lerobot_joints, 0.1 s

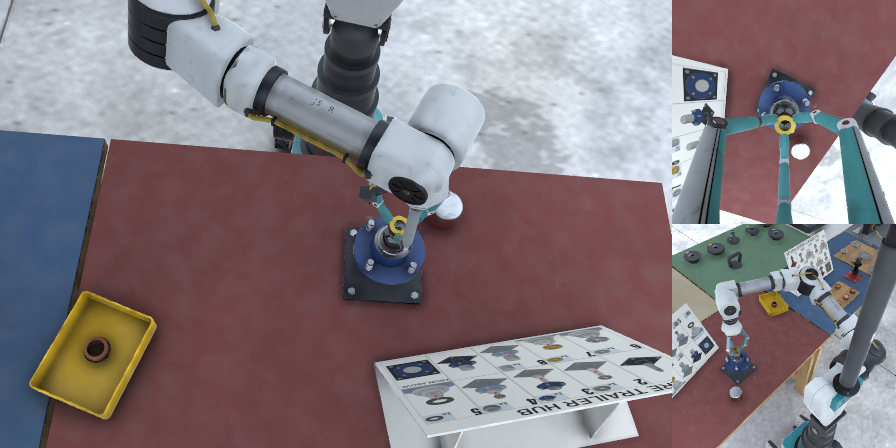R joints 113 5 -96 79 -72 90 68, 493 142 180, 0 0 -100, -100 -8 0, 26, tips 0 -17 197, 17 11 198, -18 11 199. Torso joints 285. Base. Camera 942 42 1116, -42 0 -91, -19 98 9
{"j1.pos": 112.8, "j2.pos": 5.4, "j3.pos": -95.7, "j4.pos": 79.0, "j5.pos": -72.4, "j6.pos": 89.7, "j7.pos": 68.1, "grip.pos": 15, "thumb_x.pos": 0.0, "thumb_y.pos": -17.5, "thumb_z.pos": 197.4, "index_x.pos": 17.2, "index_y.pos": 11.1, "index_z.pos": 198.3, "middle_x.pos": -17.6, "middle_y.pos": 10.8, "middle_z.pos": 198.5, "t1.pos": 285.0, "forward.pos": 0.0, "left.pos": 0.0, "turn_left.pos": 0.0}

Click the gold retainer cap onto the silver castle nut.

{"j1.pos": 112.6, "j2.pos": 5.4, "j3.pos": -97.1, "j4.pos": 79.5, "j5.pos": -72.3, "j6.pos": 88.2, "j7.pos": 68.1, "grip.pos": 17, "thumb_x.pos": 0.0, "thumb_y.pos": 9.5, "thumb_z.pos": 187.4, "index_x.pos": -22.2, "index_y.pos": -13.2, "index_z.pos": 178.0, "middle_x.pos": 24.4, "middle_y.pos": -12.2, "middle_z.pos": 177.5, "t1.pos": 285.0, "forward.pos": 0.0, "left.pos": -0.1, "turn_left.pos": 0.0}
